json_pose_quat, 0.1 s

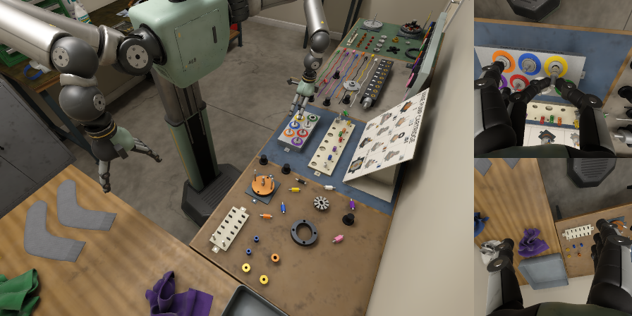R 324 -455 1267, 0 0 -100, 0 100 0, 126, tips 0 -75 145, 23 74 147, 0 74 147, -23 74 147. L 383 351 994, 0 -8 -100, -18 98 -8, 4, tips 0 12 145, 23 -80 144, 0 -10 147, -23 -80 144. Base. Camera 822 -515 1789, -46 42 -78, 73 68 -6
{"right": {"position": [0.324, -0.455, 1.267], "rotation": [0.001, 0.000, -1.000, -0.001], "gripper": 0.126, "thumb": [0.000, -0.075, 0.145], "index": [0.023, 0.074, 0.147], "middle": [0.000, 0.074, 0.147], "ring": [-0.023, 0.074, 0.147]}, "left": {"position": [0.383, 0.351, 0.994], "rotation": [0.004, 0.088, -0.995, 0.041], "gripper": 0.004, "thumb": [0.000, 0.012, 0.145], "index": [0.023, -0.080, 0.144], "middle": [0.000, -0.010, 0.147], "ring": [-0.023, -0.080, 0.144]}, "base": [0.000, 0.000, 0.000]}

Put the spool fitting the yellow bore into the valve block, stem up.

{"right": {"position": [0.325, -0.455, 1.267]}, "left": {"position": [0.384, 0.352, 0.986], "rotation": [0.005, 0.089, -0.995, 0.052], "gripper": 0.000, "thumb": [0.000, 0.005, 0.142], "index": [0.023, -0.080, 0.143], "middle": [0.000, 0.001, 0.143]}}
